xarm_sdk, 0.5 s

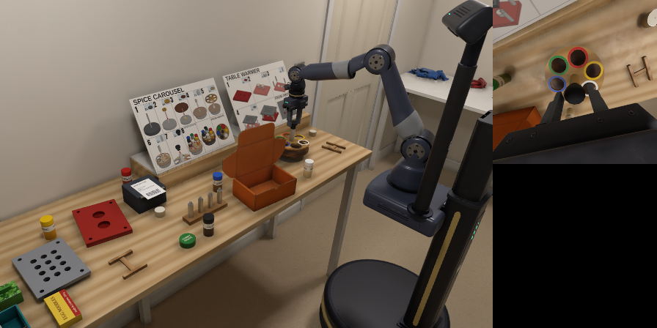R 569 129 171, -2 0 -100, -8 -100 0, 46. Base. Camera -407 1464 902, 59 -63 -50, -71 -70 5
arm.set_servo_cartesian([569.3, 129.0, 170.7, 179.8, 1.3, -4.7])
arm.set_gripper_position(357)
base.move(0.0, 0.0, 0.0)

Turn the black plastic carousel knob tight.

arm.set_servo_cartesian([569.4, 129.1, 171.1, 180.1, 1.0, 0.7])
